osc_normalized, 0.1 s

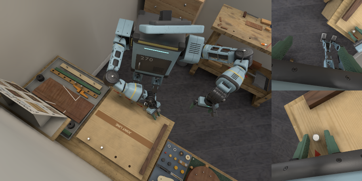R 423 121 51, 32 46 -83, 82 -58 0, 36. L 415 352 320, 0 0 -100, 0 -100 0, 110. Base. Camera 891 -70 1267, -48 -1 -88, -18 98 9

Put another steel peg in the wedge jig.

[0.000, 0.001, 0.021, 0.000, 0.000, 0.000, 0.35, 0.000, 0.000, 0.000, 0.000, 0.000, 0.000, -1.00, 0.000, 0.000, 0.000]
